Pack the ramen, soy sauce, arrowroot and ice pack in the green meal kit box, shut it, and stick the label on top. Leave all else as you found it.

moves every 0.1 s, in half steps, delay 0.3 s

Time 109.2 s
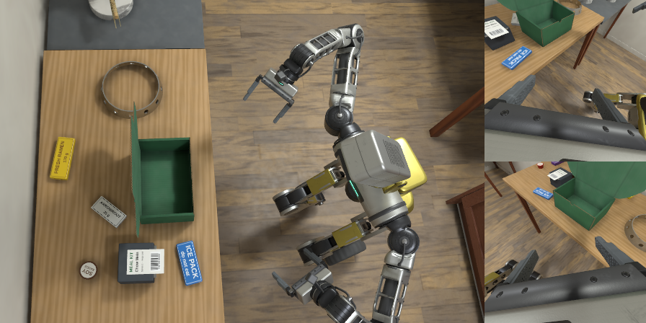C570 R555853420449564442417482553110e634849493 L578860301452561563581502559110e651878249

hold
R500496500 L500494500
R500482500e500482500 L500482500e500482500
R500466500e500466500 L500466500e500466500
R500454500e498456501 L500454500e498456501
R500448500e496454500 L500448500e496452500
R500450500e497456499 L500450500e497454499
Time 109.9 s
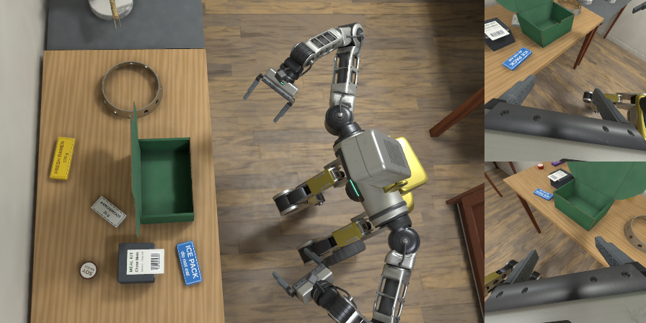C570 R555850420449564442417482553110e633847493 L578857301452561563581502559110e651876249

R500462500e500462500 L500464500e500462500
R500466500e500462500 L500466500e502464499
R500462500e500460500 L500462500e500462500
R500466500e503462501 L500466500e503464501
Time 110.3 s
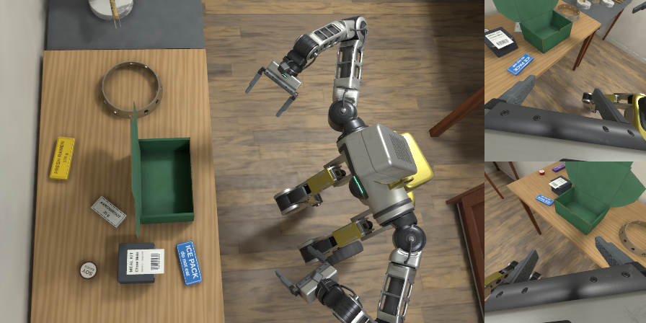C570 R555839420449564442417482553110e633838493 L578846301452561563581502559110e650866249

R500480500e506470499 L500480500e506474499
hold
hold
hold
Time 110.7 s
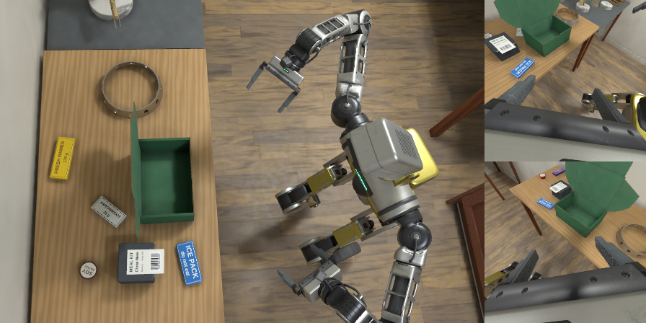C570 R555832420449564442417482553110e633829493 L578839301452561563581502559110e651858249

R500498500
hold
R493504495500498500500 L507508496500500500497
R479516486499496498500 L520524492500502500500
R461528477498492496495 L537544485499504498494
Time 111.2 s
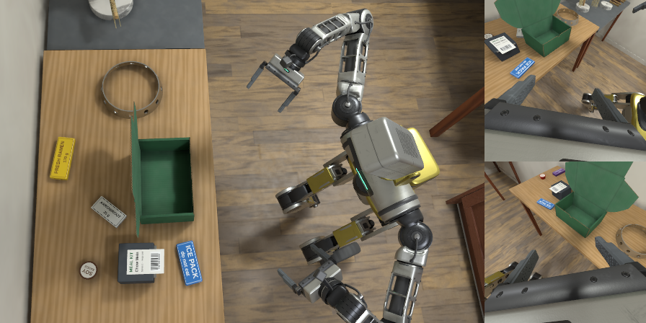C570 R555832420449564442417482553110e634828493 L578839301452561563581502559110e651857249

R448538469498490496500 L552564480498506496500
R438546462498488496495 L559570479498506496495
R433552458498488496500 L557566479
R430552457498486496497 L547554482499504498500
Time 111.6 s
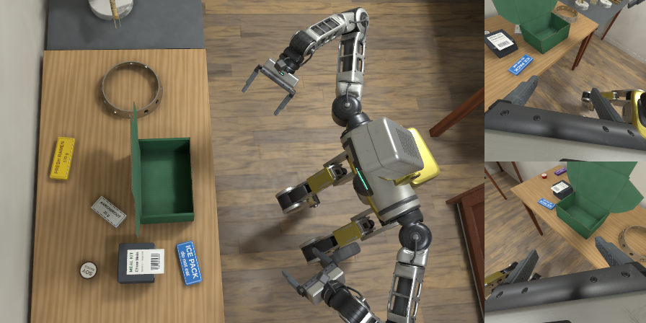C570 R551835417452564440415483550107e628827493 L583844299453562563581502558101e658859248

R430552457497486495500 L536544486499504498500
R429554458497488495496 L523530492499504498500
R429552458498488496500 L512512496
R431550459498486496497 L504502498500500500497
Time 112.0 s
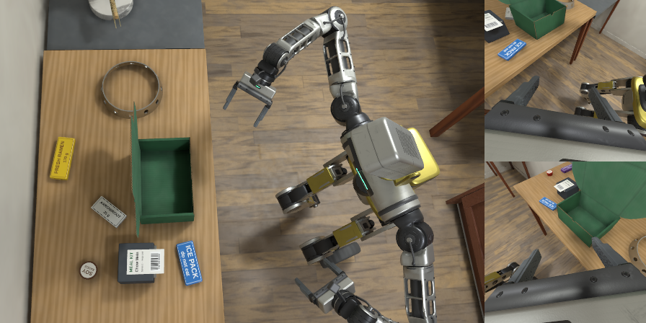C570 R536846408460565435410487541099e609830492 L595858294456563564583501555096e679861247

R434550460498486496500e421556456
R440546463500488496500e434546455
R448538469501492497500e446538456
R457532473499492498496
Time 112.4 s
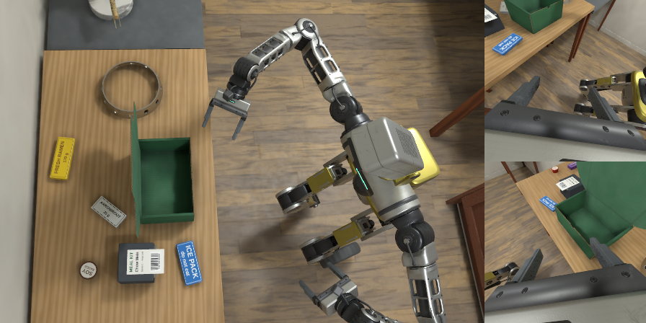C570 R521857399470565430406491532092e588842485 L598861293457563565584501554093e685859248

R467526479499494498500
R477516487499496498500
R490506494
hold
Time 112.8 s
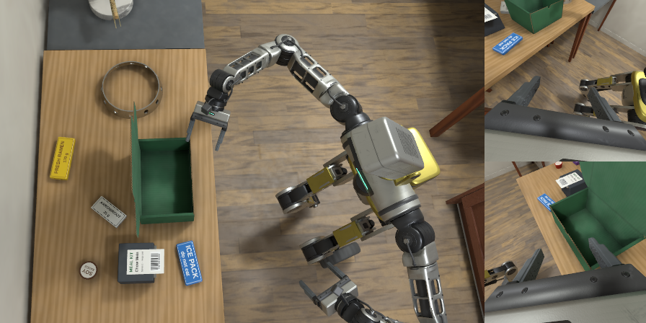C570 R509866392478565427403494524088e575851476 L598862293457563565584501554093e685858248

hold
hold
hold
B500500498
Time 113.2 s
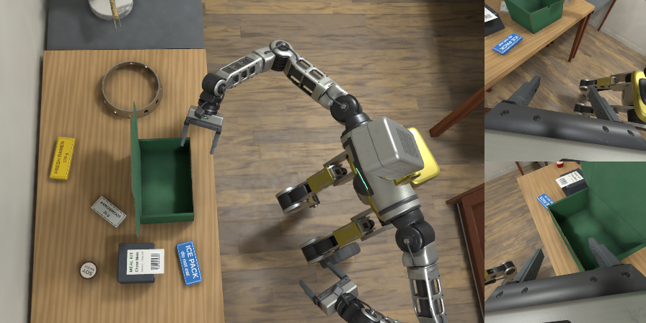C570 R506869390480565427403495522088e572853472 L598861293458563565584501554093e685858248

B502500492
B504500484
R498502501 L498500501 B506500476
B507500468
R499500503 B509500459
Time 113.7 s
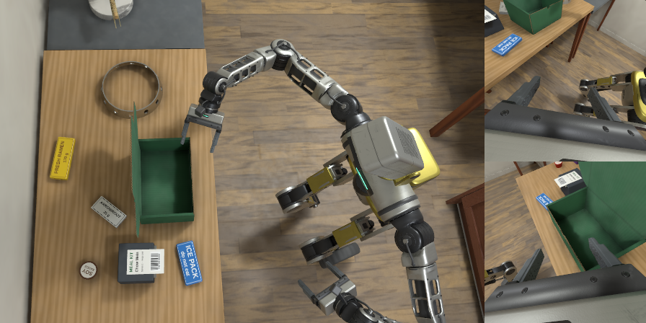C570 R506868393479565427403495524088e573853473 L596861294458563565585501553093e684858248

L498500501 B511499452
B512499446
B513499440
B515499434
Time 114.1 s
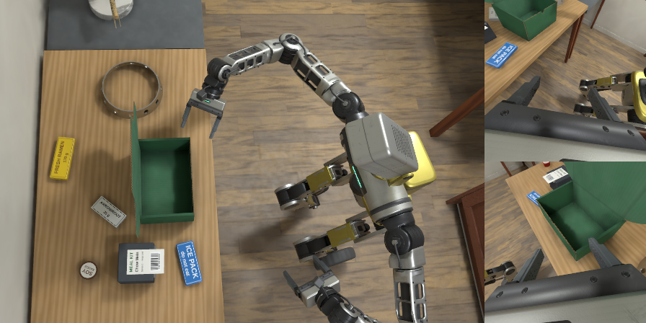C570 R506868408471565430406495534088e580853480 L584861300466563569590501543093e669858245

R501500502 B516499429
B517499425
B518499422
B518499420
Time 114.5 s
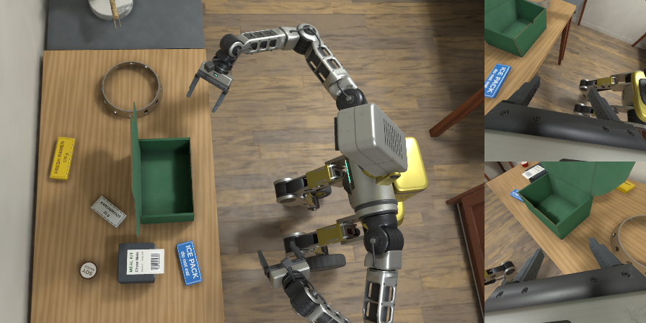C570 R509868434458565436414495551088e595853491 L566861313480563575597501526093e639859243

B518499419
L501500502 B518498418
B518498418
B518499420
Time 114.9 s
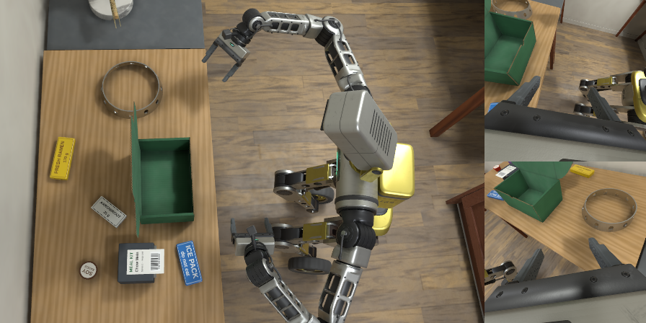C570 R520869466444565448429495570088e617853500 L546861335498563577600501502093e601859249

B518499422
B517499425
B516499428
B515499433
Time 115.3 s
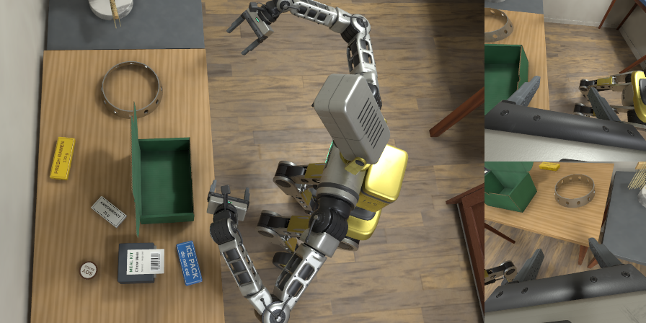C570 R539869495433565463448495585088e641853504 L532861362517563575597501477093e564859265

B514499439
B512499445
B511499451
R499500498 B509500458
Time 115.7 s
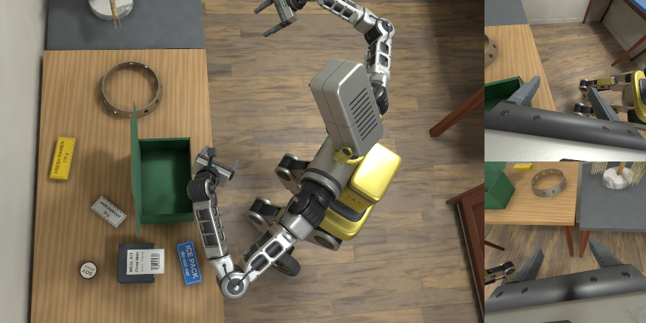C570 R561869516427565479468495594088e663853503 L526862387533563570590501457093e536859286

L499500498 B508500466
B506500474
B504500482
R497500499 L499498498 B502500491
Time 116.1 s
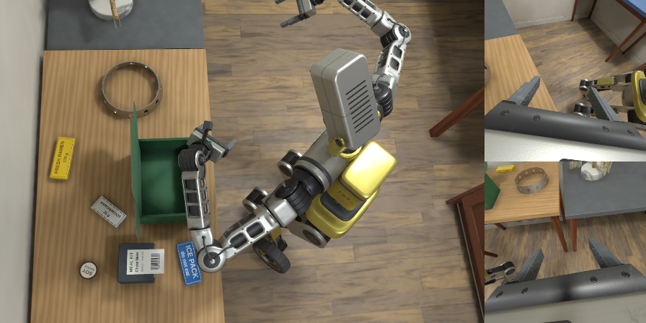C570 R577869526425565489481495598088e678853499 L525862404542563565583501445093e519859304

B501500500
B502500508
B505500516
B509500524
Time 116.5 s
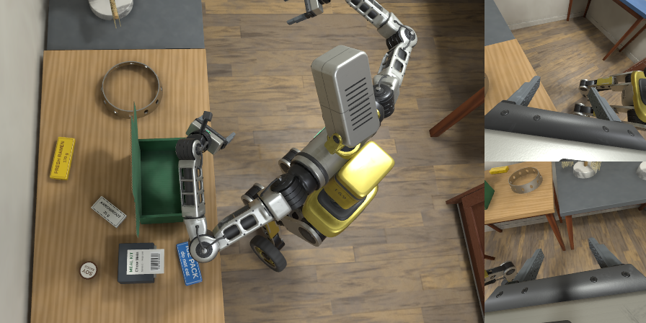C570 R582869529424565493486495599088e683853497 L525861409545563563581501441093e513858311

R498500501 B512500532
R497500499 B514501540
R497500499 L499502498 B516501548
B519501555
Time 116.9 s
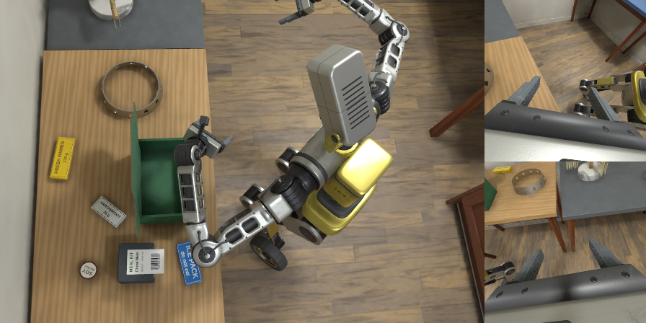C570 R572869529425565488480495598088e676853501 L521861405541563565584501446093e515858308

L500500500 B521501560
B523501566
R499500498 B524502571
B526502574
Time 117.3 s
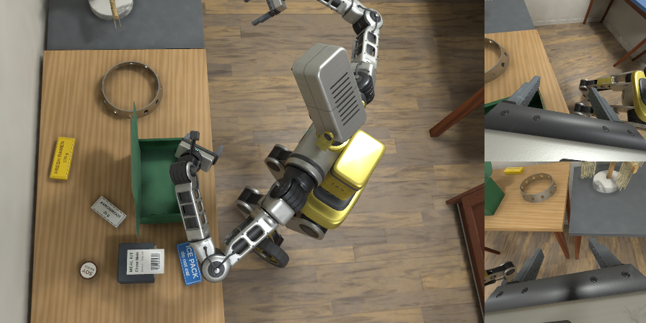C570 R544869524427565477465495594088e653853512 L513861394531563571591501459093e522858297

L499500498 B527502577
B527502580
B527502582
B528502582
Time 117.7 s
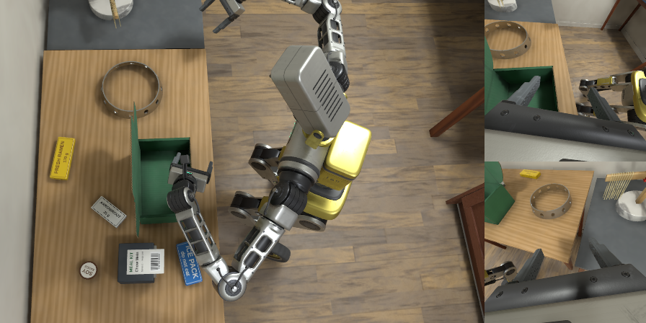C570 R506869510434565462446495584088e616853522 L504861377515563576598501480093e533858285

B528502581
B528502580
B527502578
B526502575
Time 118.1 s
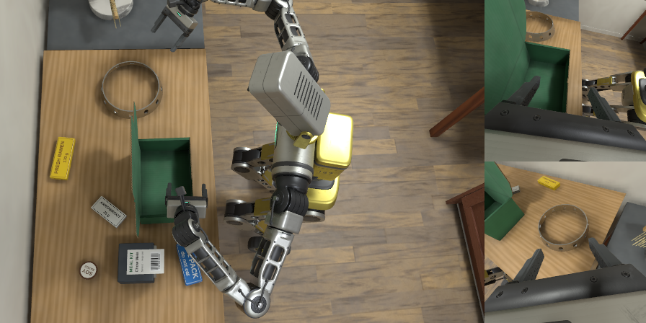C570 R468869484446565447427495568088e572853523 L499861355496563577600501505093e550858273

B524502571
B523501567
B521501562
B519501555
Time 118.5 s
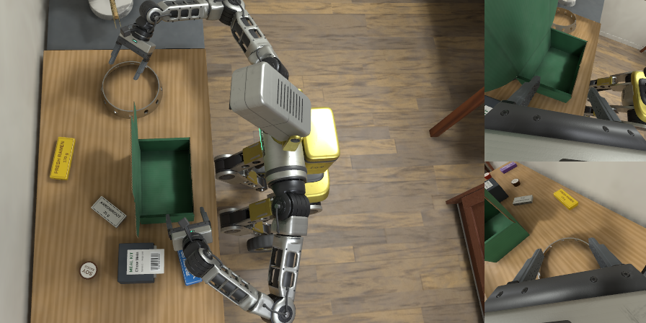C570 R439869453460565435413495549088e531853514 L499861333478563574596501528093e568858266

B516501548
R501498502 L501500502 B514501541
B512500534
B509500526
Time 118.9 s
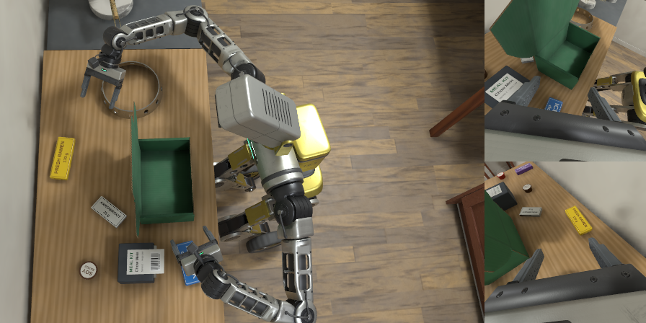C570 R422869424472565429406495532088e500853500 L503861318465563569589501545093e584858263

R499500503 B506500518
R500500504 L498500501 B503500510
L498500501
hold
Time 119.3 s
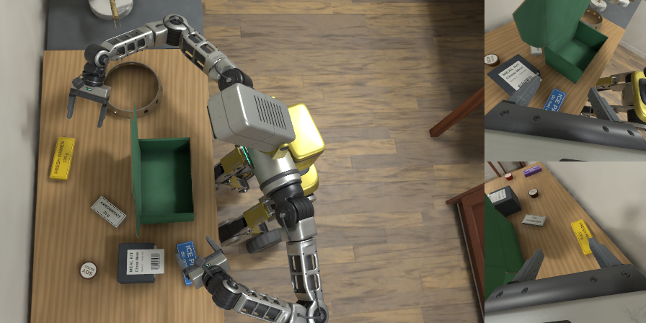C570 R416869408479565427403495523088e484853490 L506861310458563565585501553093e593858263

hold
hold
R486516489500496500500 L499522494497506499497
R469536480499494498495 L500548487496512497493
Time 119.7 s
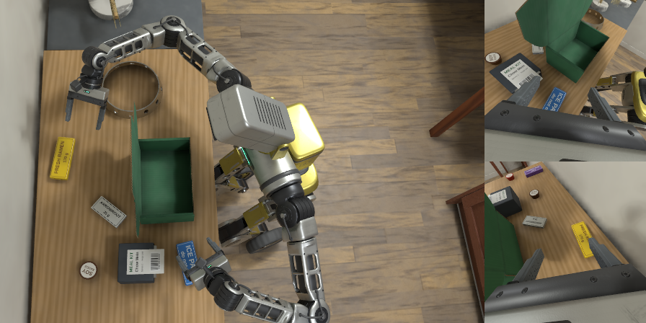C570 R415869407480565427403495522088e481853489 L506861309458563565584501554093e594858264

R454554468500490496500 L497572481495518494500
R444564462500488496497 L500586478490522494495
R438572458500488496500 L498596474488522495500
R439572460501488497500 L498598474490522494497
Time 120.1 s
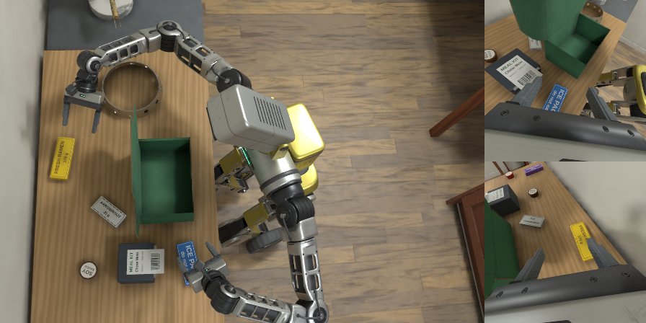C570 R410874404483565426402496519083e479855485 L506868307462565566587501549086e593860264

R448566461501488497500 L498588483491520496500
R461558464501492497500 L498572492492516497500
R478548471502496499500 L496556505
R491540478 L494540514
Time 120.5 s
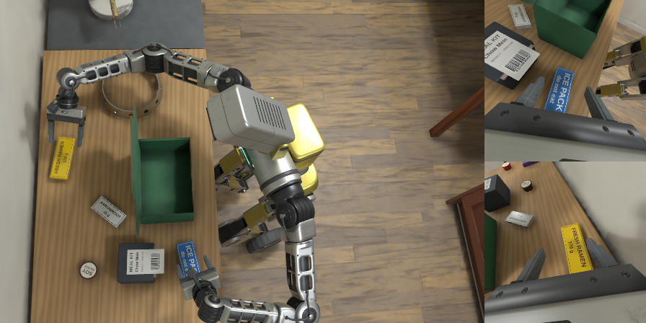C570 R397889395492565425400499509080e469862467 L506889302477571566594500533078e589868266

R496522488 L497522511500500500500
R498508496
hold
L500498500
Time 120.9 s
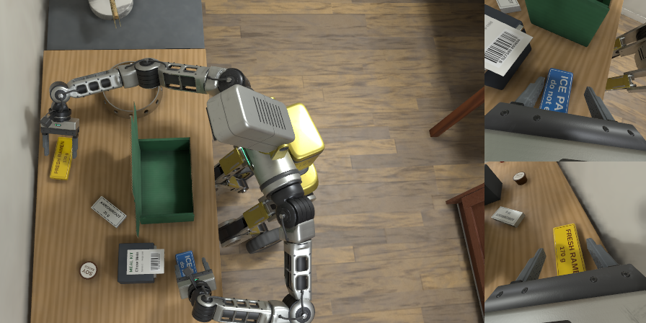C570 R393899389496566425400500506080e464863454 L505900303481573566596500528078e587873267

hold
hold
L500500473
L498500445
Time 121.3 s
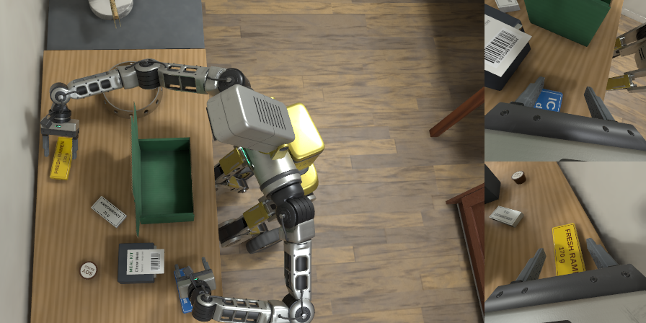C570 R393899389495566425400500506080e464864453 L505900303481573566596500528078e586873267

L499498420
R500502500 L497500411499498498500
R499516494500502500500 L496512432
R500530487 L496526466
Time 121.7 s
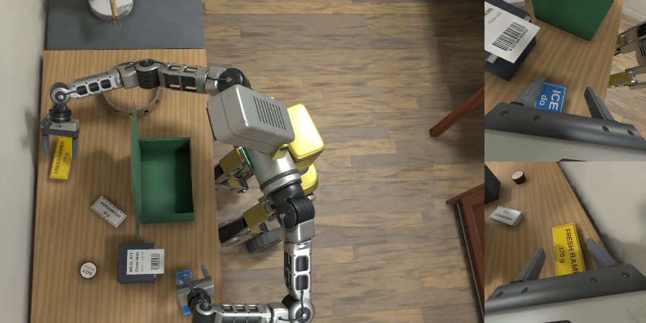C570 R393899389495566425400500506080e464864453 L505900295481573566596500528078e586872267

R502536486498502501500 L496534493
R501532488 L497532506
R499518494500500500500 L497520508
hold
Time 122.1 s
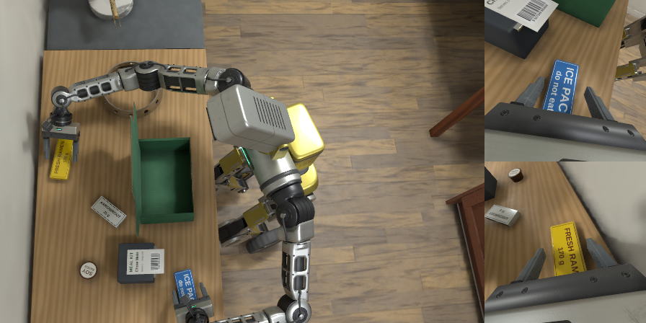C570 R393903387495566425400500507080e464865452 L504903283481573565596500529078e583872267

R500500500
R500500500500500500476 L500500500500500500478
hold
R500500500
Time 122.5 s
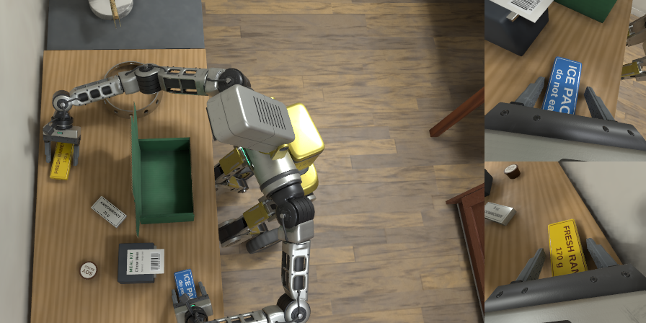C570 R393907386494565425400500507080e464867450 L503907285481573565596500529078e583874268

hold
hold
hold
R501478502 L500480500
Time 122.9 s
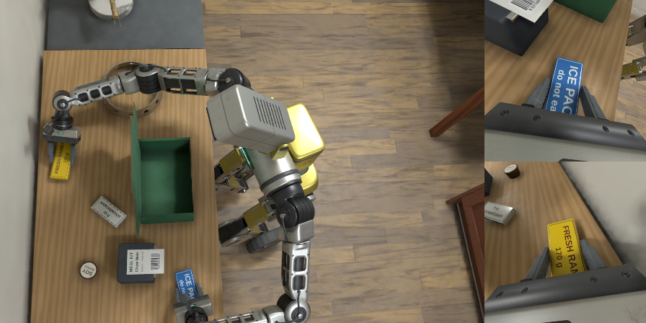C570 R393907386494565425400500507058e464867450 L503907284481573565596500529058e583874268

R504452503 L502460504
R516426510500504500500 L503440519498496501500
R533414516500506500500 L506430537500492500500
R547408525498508501500 L509430556501490502500
R558410529498510501500 L511436569501486502500
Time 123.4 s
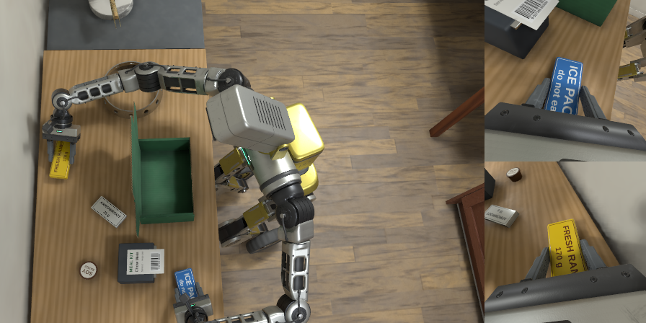C570 R393902386494566425400500508058e464865452 L504903285481573565596500529058e583872267

R563414530499510498500 L512440575500484500500
R563414530499510498500 L514440579502484499500
R560414529500510500500 L512440579502486499500
R560416529500508500500 L513440577501486502500
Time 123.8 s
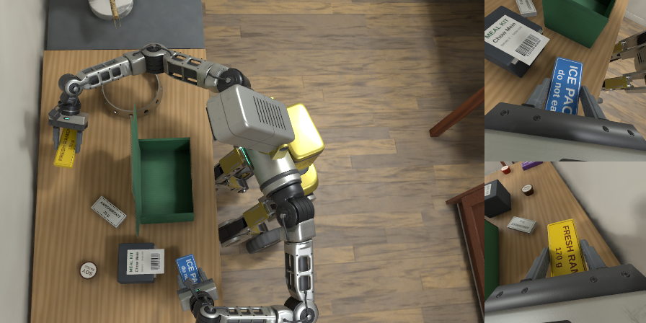C570 R403883391489565425401499514058e469861469 L505889296475574563593500536058e588867265

R554426526499508498500 L511444573501484502500
R545436522499508498500 L512448570502484499500
R536446517500506500500 L510452562502488499500
R530460514500504500500 L508460554502490499500
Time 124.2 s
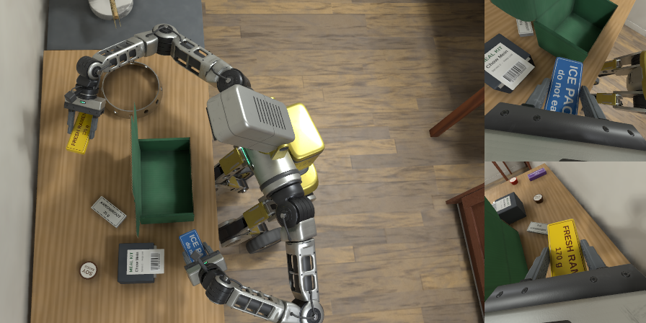C570 R416865397483566426402500522058e476854483 L508875313468574560588500547058e590862264

R518476509 L507466544500492500500
L505474536500494500500
L501484520
hold
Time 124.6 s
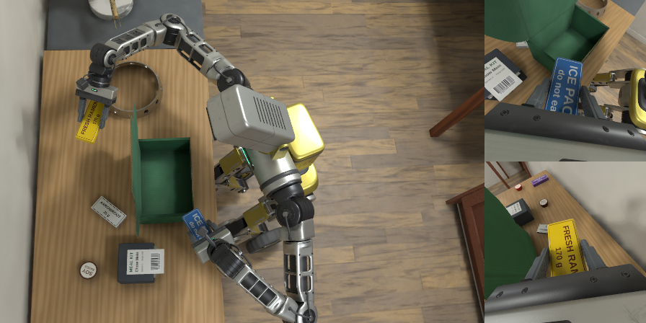C570 R425854401480566427404500527058e481849488 L510865327462574556583500556058e584861263

hold
hold
B500500497
B500500487
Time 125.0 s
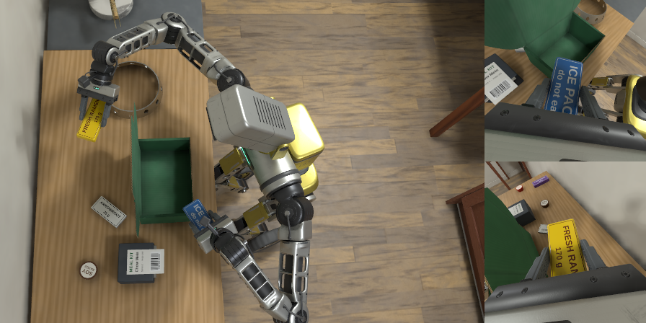C570 R426852402480566427404500527058e481849489 L511862332461574555582500558058e579861263

B501500473
R499500503 L501500502 B502500459
R499500503 B502500447
B502500438
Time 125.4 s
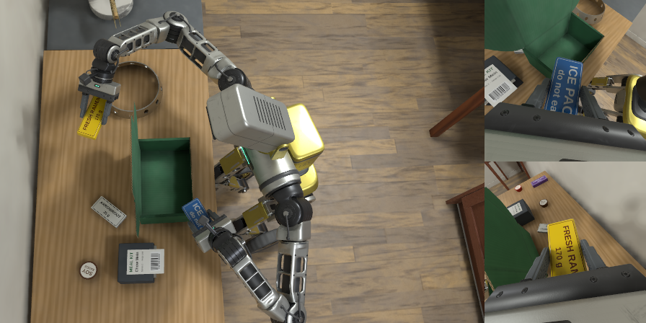C570 R426853405478566428404500529058e482849490 L510862333462574556583500556058e577861263

R502498504 L499498503 B503500431
B503500428
B503500427
B502499430
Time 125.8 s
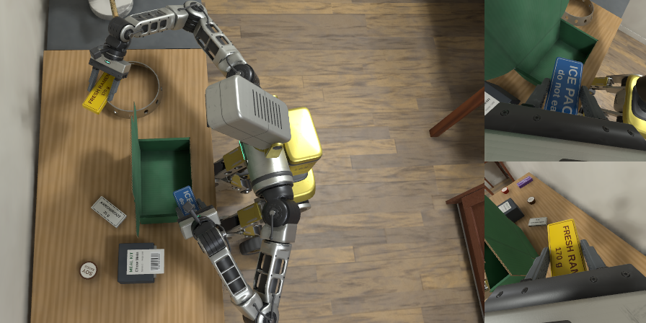C570 R429853429466566433411500545058e498849502 L500862344472574562591500541058e557861262

B502499435
B502500443
L501500497 B502500453
B502500465
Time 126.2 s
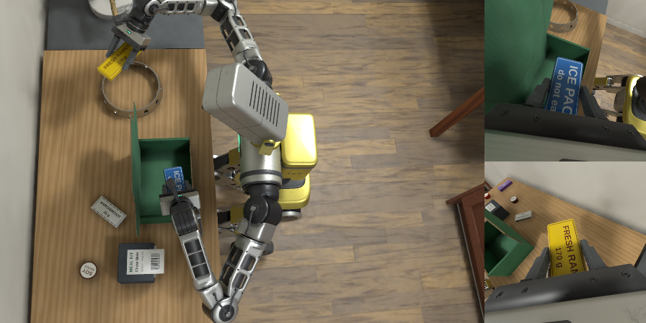C570 R440853458452566441423500563058e523849514 L490862359486574566598500520058e527861268

R499500498 B501500479
hold
R498498496 L501500497
L501498497500498500500
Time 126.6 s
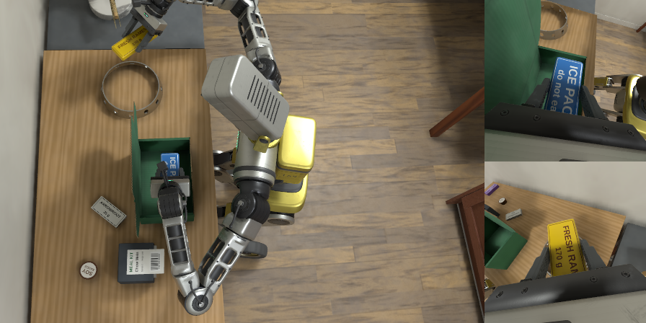C570 R449853474445565448432500573058e541849519 L486862370495574567600500507058e509861275

hold
hold
L500500500
hold
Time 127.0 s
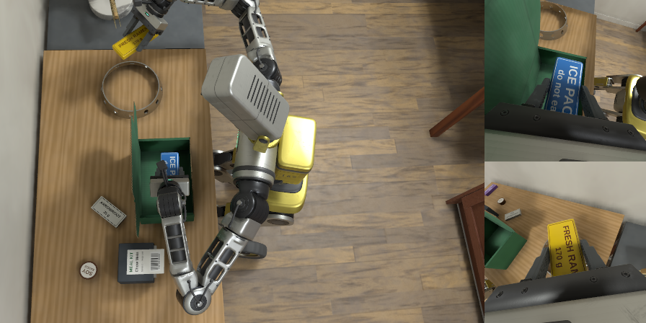C570 R449853474445566448432500573058e542849519 L486862369495574567600500508058e508861275

hold
L492518511
L483538524500498500500
L478552532
L478558532503498501500
L484554522503498501500
L494544510
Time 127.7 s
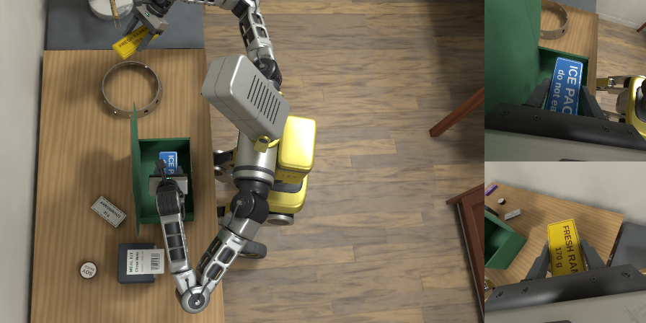C570 R449853474445566448432500573058e542849519 L484866372495574567600500508058e507863277

L499526503
hold
hold
hold
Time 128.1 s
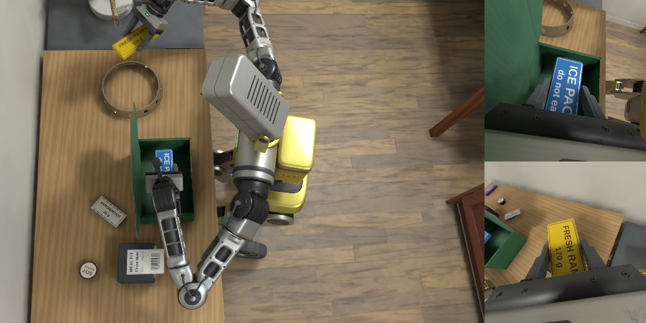C570 R449853474445566448432500573058e542849519 L481877377494573568600500509058e507869279

L500522500
L499550503
L499574503
L499586503
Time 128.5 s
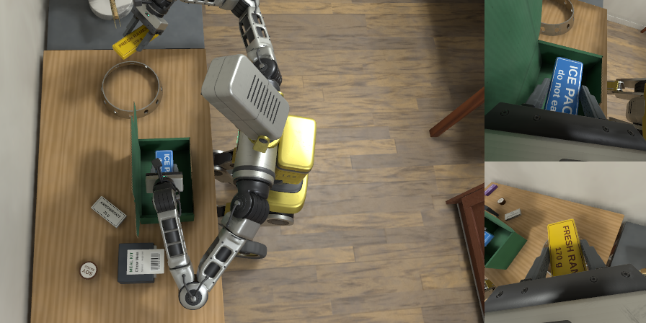C570 R449853474445566448432500573058e542849519 L481879377493573568600500509058e508870279

L501580502
L501568502
L500550500
L500534500499498498516
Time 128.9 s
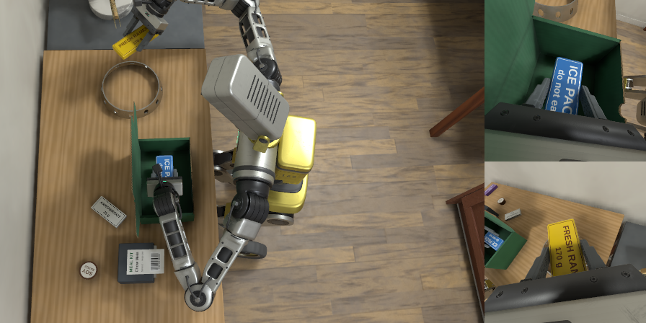C570 R449853474445566448432500573058e542849519 L481896378494573568600500509058e513874278

L500518500
L500506500498500501500
hold
hold
